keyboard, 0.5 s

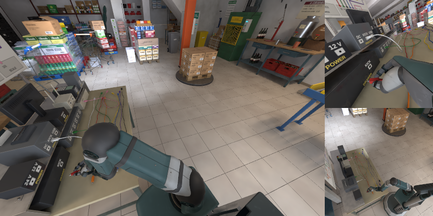R -498 695 216, -82 42 -40, -42 4 91, 0, tips 14 38 123, 19 58 125, 6 38 69. Base. Head -28 42. Camera 766, 0 67 74, 100 0 0

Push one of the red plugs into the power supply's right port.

> d43 r55 w20 k12 e7 l12
